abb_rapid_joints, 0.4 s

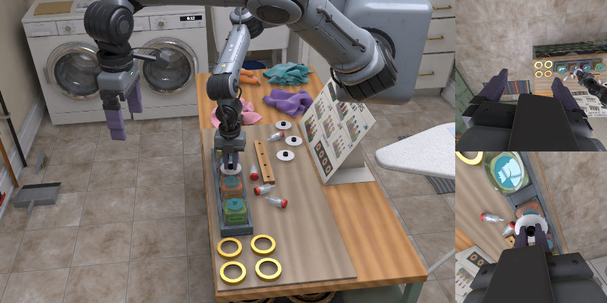R joints 76 8 -108 91 -70 -14 82, 388 0 179, 0 0 -100, 100 1 0, 18. L joints -34 147 27 78 -78 48 114, 527 419 606, 0 0 -100, 0 -100 0, 94. Torso joints 715. Base. Camera 173 1188 1121, 15 -79 -59, -99 -16 -3
T_ROB_R: MoveAbsJ [76.0,8.2,-108.4,91.2,-69.9,-14.4,82.3], vmax, fine, tool0;
T_ROB_R: g_MoveTo 18.4;
T_ROB_L: MoveAbsJ [-33.7,146.7,27.0,78.4,-78.0,47.6,114.2], vmax, fine, tool0;
T_ROB_L: g_MoveTo 94.0;
Set_torso [714.9];
Set_base [0.0,0.0,0.0];

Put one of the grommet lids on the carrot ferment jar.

T_ROB_R: MoveAbsJ [74.3,7.9,-109.5,89.2,-68.3,-15.3,80.7], vmax, fine, tool0;
T_ROB_R: g_MoveTo 0.4;
Set_base [-0.1,0.0,0.0];
